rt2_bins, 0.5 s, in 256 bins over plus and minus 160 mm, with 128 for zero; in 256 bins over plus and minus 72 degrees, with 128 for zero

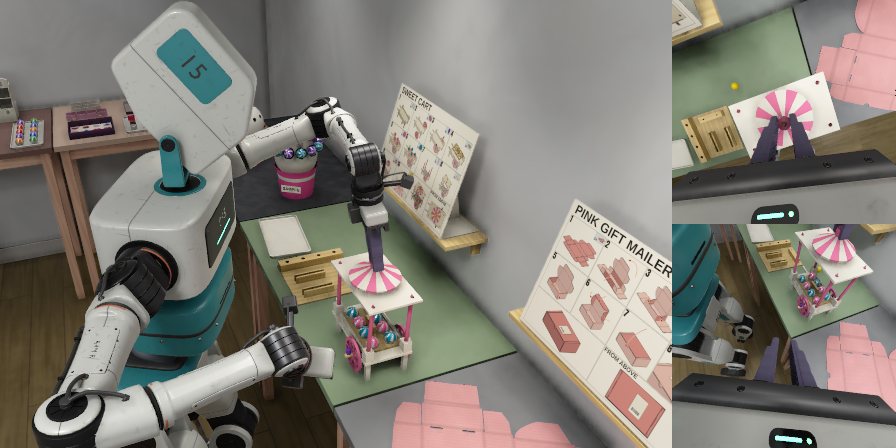R 346 -200 212, 3 65 -76, 100 -4 0, 20. L 463 95 263, 14 4 -99, 30 -95 0, 22. Base. Camera 481 -1050 1054, -8 85 -52, 99 10 1

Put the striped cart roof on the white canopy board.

0 128 128 128 128 128 128 215 127 129 118 128 128 128 222 128 128 128
